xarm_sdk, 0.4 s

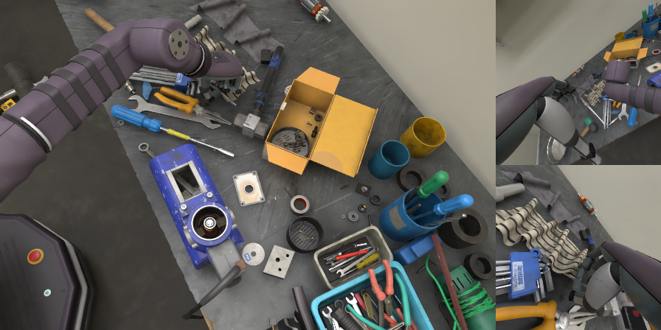R 842 34 14, 3 -13 -99, 98 19 0, 0, tips 18 37 121, 18 52 122, 7 38 65, -10 36 58, -23 36 52. L 611 175 333, 0 0 -100, -100 0 0, 114, tips 15 24 137, 21 -109 141, 4 -109 140, -13 -110 136, -28 -111 118. Camera 622 -391 690, 26 33 -91, 87 -49 7
right.set_servo_cartesian([841.9, 33.7, 13.6, -179.9, 7.9, 101.1])
right.set_gripper_position(0)
right.move_thumb(18.1, 37.4, 120.6)
right.move_index(18.1, 52.2, 121.8)
right.move_middle(7.0, 38.0, 65.3)
right.move_ring(-9.7, 36.4, 57.5)
right.move_little(-22.7, 35.7, 52.1)
left.set_servo_cartesian([610.9, 174.9, 332.6, 179.9, 0.0, -90.0])
left.set_gripper_position(850)
left.move_thumb(15.0, 24.4, 137.4)
left.move_index(21.0, -109.2, 140.6)
left.move_middle(4.0, -109.3, 140.5)
left.move_ring(-12.5, -110.0, 135.9)
left.move_little(-28.1, -111.1, 118.1)

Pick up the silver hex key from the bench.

right.set_servo_cartesian([837.8, 27.2, 28.3, -179.8, 13.2, 101.2])
right.move_thumb(18.4, 45.5, 116.4)
right.move_index(19.2, 43.7, 116.8)
right.move_middle(7.0, 38.0, 65.2)
right.move_little(-23.5, 35.2, 52.1)
left.set_servo_cartesian([610.8, 175.0, 332.6, 180.0, 0.0, -90.0])
